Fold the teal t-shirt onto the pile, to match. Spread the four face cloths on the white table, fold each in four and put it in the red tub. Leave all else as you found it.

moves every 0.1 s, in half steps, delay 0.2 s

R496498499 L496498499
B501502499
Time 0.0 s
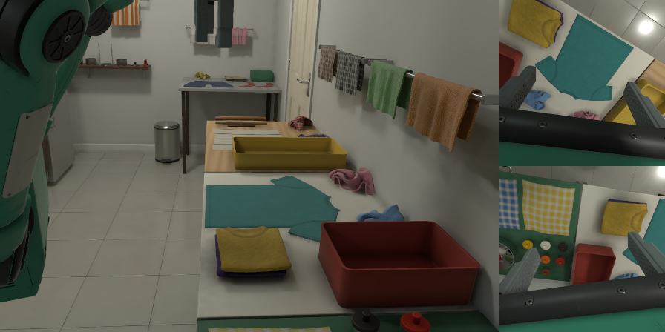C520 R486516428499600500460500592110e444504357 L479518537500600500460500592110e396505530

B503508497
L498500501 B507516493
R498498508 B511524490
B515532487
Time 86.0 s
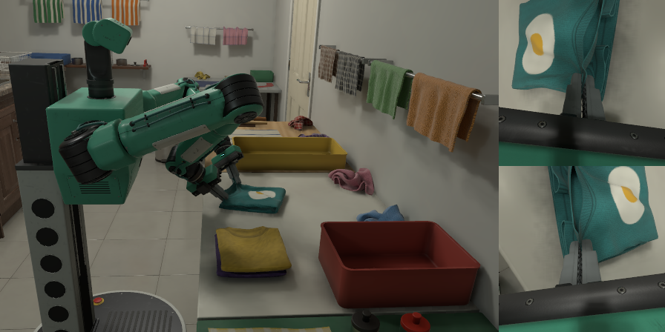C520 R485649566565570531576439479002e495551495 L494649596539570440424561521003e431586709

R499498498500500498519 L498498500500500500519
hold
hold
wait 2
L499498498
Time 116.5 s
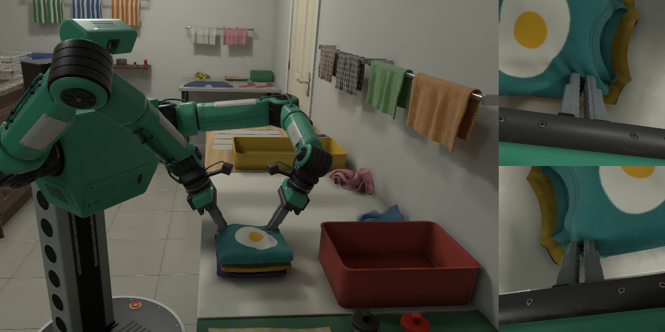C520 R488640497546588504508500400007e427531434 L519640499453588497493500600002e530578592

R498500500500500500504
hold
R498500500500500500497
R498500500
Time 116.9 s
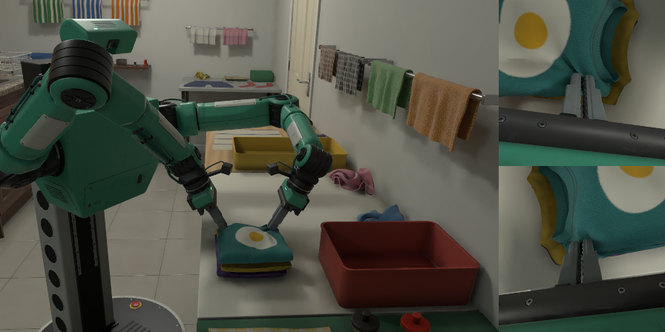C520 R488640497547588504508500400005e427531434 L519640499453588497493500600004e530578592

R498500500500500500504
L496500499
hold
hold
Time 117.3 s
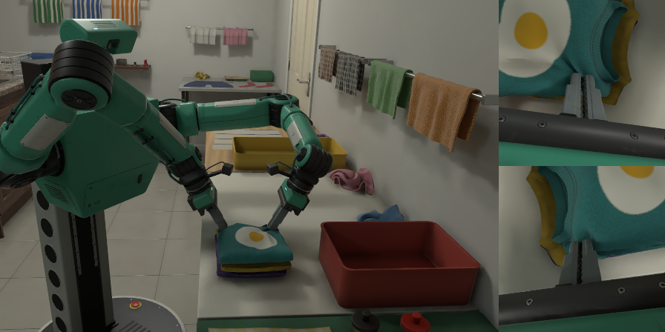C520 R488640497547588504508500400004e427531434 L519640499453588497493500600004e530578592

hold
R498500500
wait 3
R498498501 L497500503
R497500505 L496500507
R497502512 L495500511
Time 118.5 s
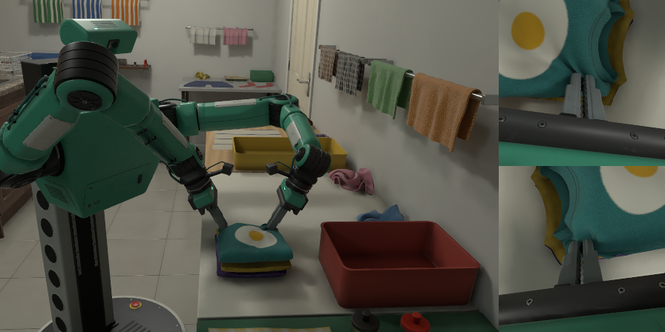C520 R488641500547588504508500400004e429532436 L519641502453588497493500600004e530579595

R497500514 L497500514
R498500510 L498500510
hold
L496498501
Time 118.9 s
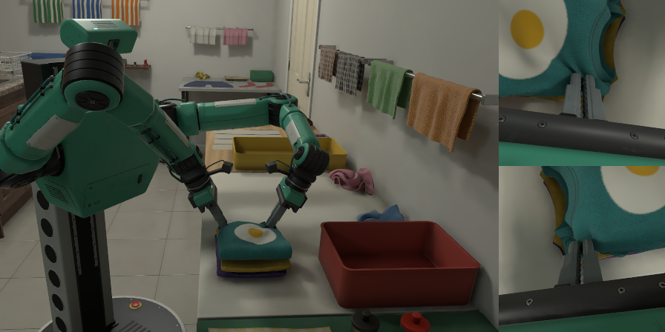C520 R487641503547588504508500400005e431532438 L519641506453588497493500600004e529579598

R496498499
hold
hold
hold
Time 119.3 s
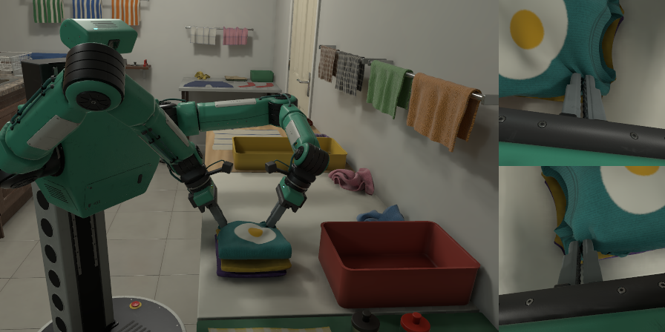C520 R487641504547588504508500400004e431533438 L518641506453588497493500600004e529579599

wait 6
R496486501 L498486501
R495474503 L499474504
R492462506496502499500 L500460508497500497500
R489454510492500498500e482464522 L501454513492498498500
R487450519488498499500e483458535 L502450523488498499500
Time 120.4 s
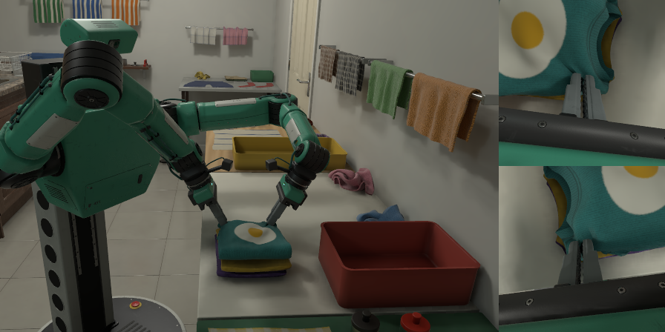C520 R487638504547588504508500400004e428529439 L519638506453588497493500600004e529577600

R487450528486498498500e487460544 L502450532486498498500
R487456534486498498500e492466549 L501454537486498498500
R487462536486498498500e495472550 L502460540486498498500
R486470531488498499500 L501470535488498499500
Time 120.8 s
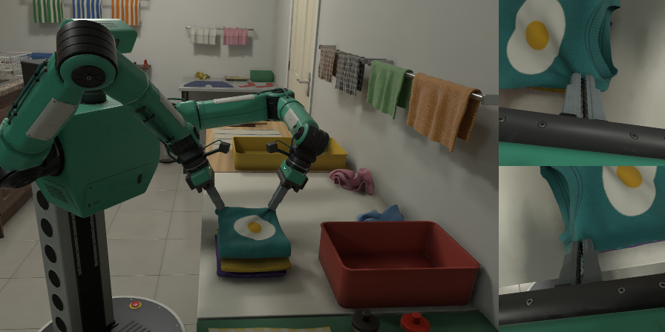C520 R485628509548588496509491401004e425520448 L520628512455588488491509599004e526575611

R489478526492500500500 L501478529492498500500
R492488515496500501500 L498488516
L497494503
hold
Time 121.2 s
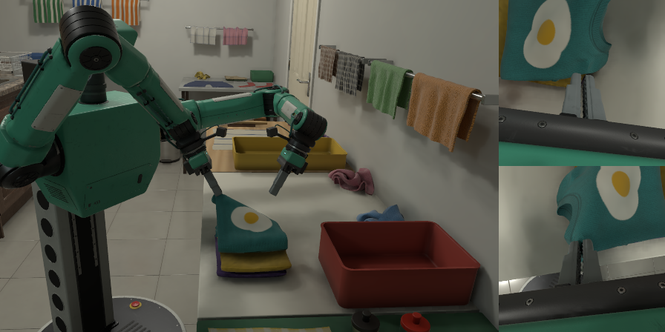C520 R483622515548587490509483402004e424517455 L520622519455587480490517598004e523576620

hold
hold
L498498501
hold
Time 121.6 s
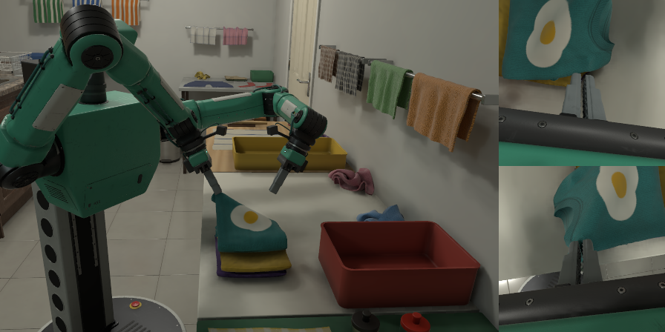C520 R483622515548587489510483402004e424517455 L520622519455587480490517598004e524576620

hold
hold
hold
hold
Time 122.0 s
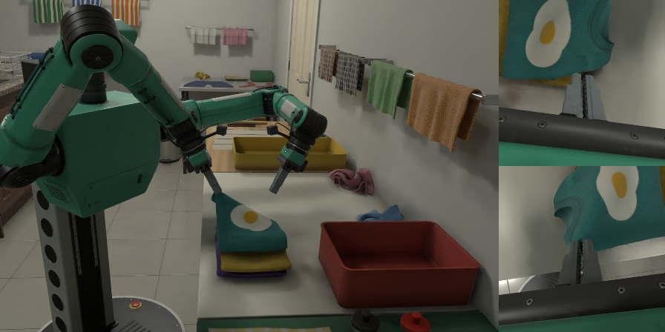C520 R483622515548587489510483402004e424517455 L520622519455587480490517598004e523576620

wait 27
R498498500502500499500 L495498486502500500526
R498500500504500499500 L495498472504500501500
R498502500508500500500 L493500455506502500500
R498506500510500501500 L493502447508500500500e516488438
R498510500510500501500 L490504442510500501500e514484427
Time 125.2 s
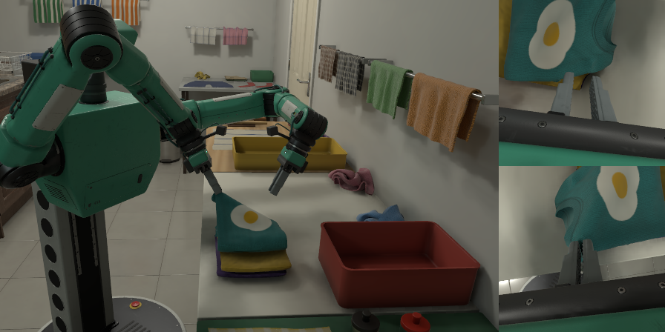C520 R483622515548587491510485402004e424518453 L520622515455587482490515598030e525575614

R500512502510500501500 L489504439510500501500
R500514500510500501500 L489508439510500501500
R500516500512500501500 L488510441510500501500
R500518500512500501500 L488512443510500501500
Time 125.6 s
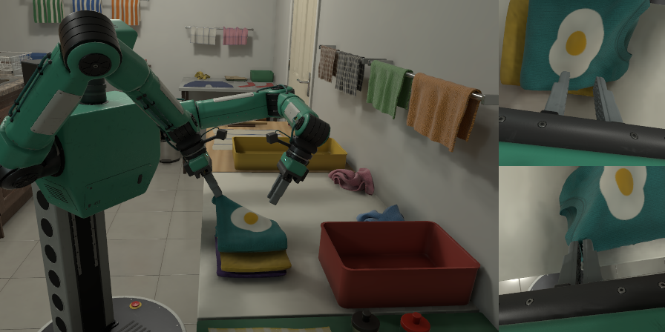C520 R483625516548588498510492401004e426521449 L518623503454588489490507599030e528572599

R500520500508500500500 L485514445508500500500
R501524502 L483522446
R503528503e521516507 L482532448e501510440
R503530503e521516507 L487538462500500500500
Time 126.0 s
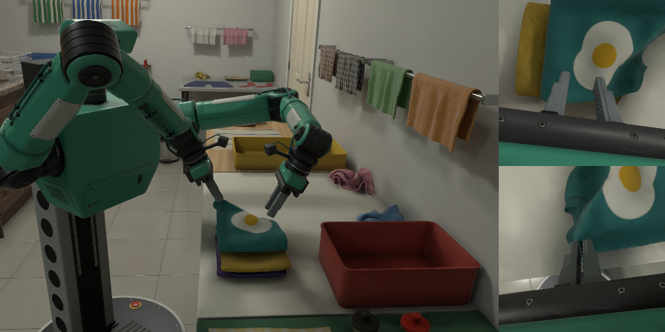C520 R484629515547588504510500400004e428525446 L516627490453588495491500600030e529573584

R503530503e522520503 L491540477
R504524501e516518502 L496536491
R502518500e512514501 L499528498
R498510500e507508498 L498516501
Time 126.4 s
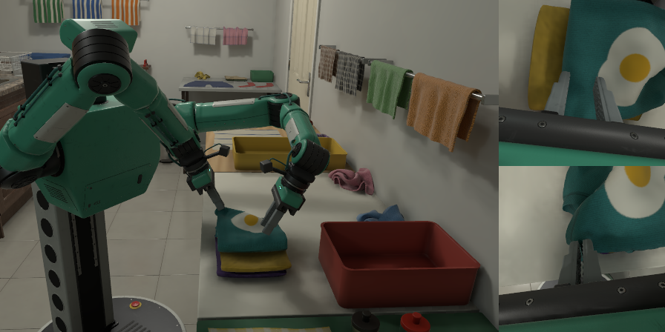C520 R485636516547588504510500400004e432528448 L514635483453588496491500600030e529576578

Re503504497
hold
hold
hold
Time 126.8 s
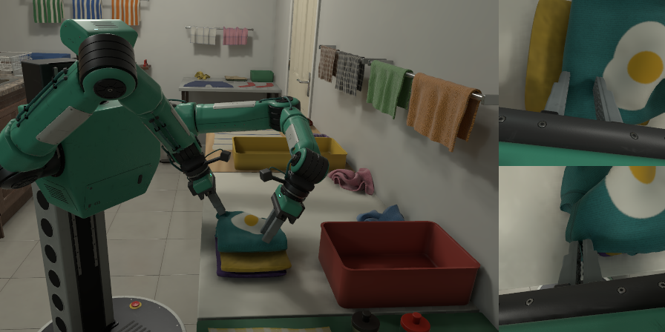C520 R485638516547588504510499400004e433529449 L514638483453588495491500600030e529577578

hold
L496500499
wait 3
L496500499
hold
hold
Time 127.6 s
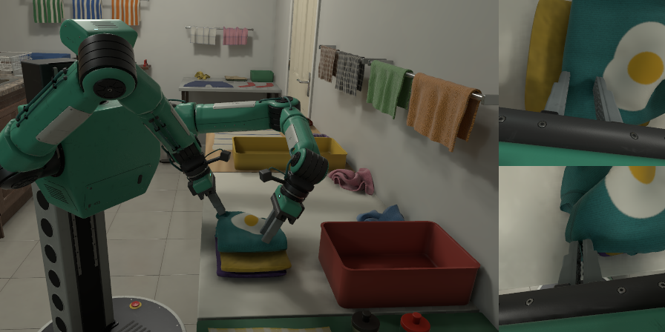C520 R485638516547588504510499400004e433529449 L514639483453588495491500600030e529578578

hold
L496500499
hold
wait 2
L497502497
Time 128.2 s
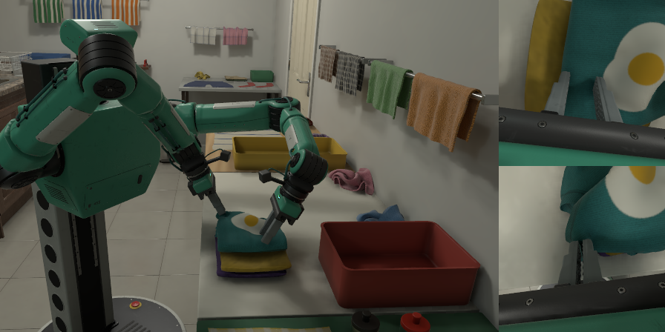C520 R485638516547588504510499400004e433529449 L514639483453588495491500600030e529578578

L498504493
R499498498 L499502487
R499498496 L500500484
R499498489 L499498481
R500500484 L499498479
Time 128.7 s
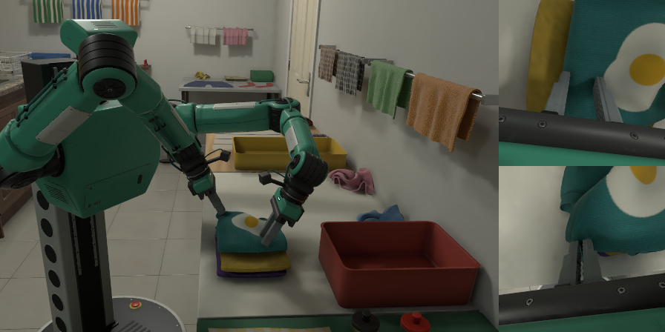C520 R486638516547588504510499400004e433529448 L514640481453588495491500600030e529578575

R502500478 L500498477
R501500473 L500498475
R502500469e489500477 L500498475
R502500469e489500477 L498498477
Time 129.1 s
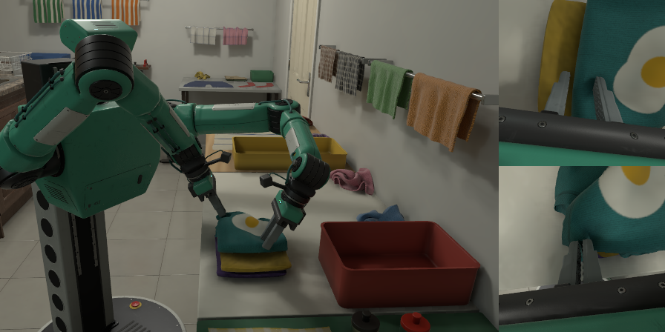C520 R486638512547588504510499400004e432530445 L514640477453588495491500600030e529579570

R501500473e489502477 L499498481
R499500479e492504482 L500498485
R499500489e497502489 L498498491
R499498496e500502494
